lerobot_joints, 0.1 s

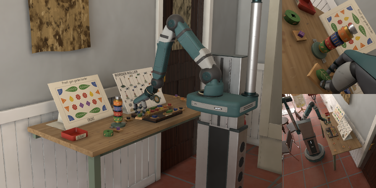R joints 82 33 135 -27 -17, 127 -435 77, -17 -7 -98, 37 -93 0, 9, tips 15 30 124, 15 63 125, 7 45 65. Torso joints 736. Base. Camera 1671 917 674, -73 -64 -23, -66 75 0
{"j1.pos": 81.8, "j2.pos": 32.9, "j3.pos": 135.4, "j4.pos": -26.5, "j5.pos": -17.4, "grip.pos": 9, "thumb_x.pos": 14.6, "thumb_y.pos": 29.6, "thumb_z.pos": 124.3, "index_x.pos": 15.2, "index_y.pos": 62.7, "index_z.pos": 125.3, "middle_x.pos": 6.7, "middle_y.pos": 44.6, "middle_z.pos": 64.6, "t1.pos": 735.6, "forward.pos": 0.0, "left.pos": 0.0, "turn_left.pos": 0.0}

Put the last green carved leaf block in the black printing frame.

{"j1.pos": 90.0, "j2.pos": 32.7, "j3.pos": 135.5, "j4.pos": -26.9, "j5.pos": -17.7, "grip.pos": 0, "thumb_x.pos": 16.3, "thumb_y.pos": 37.6, "thumb_z.pos": 122.3, "index_x.pos": 16.1, "index_y.pos": 54.7, "index_z.pos": 123.4, "middle_x.pos": 6.7, "middle_y.pos": 44.6, "middle_z.pos": 64.5, "t1.pos": 735.7, "forward.pos": 0.2, "left.pos": 0.0, "turn_left.pos": 0.0}
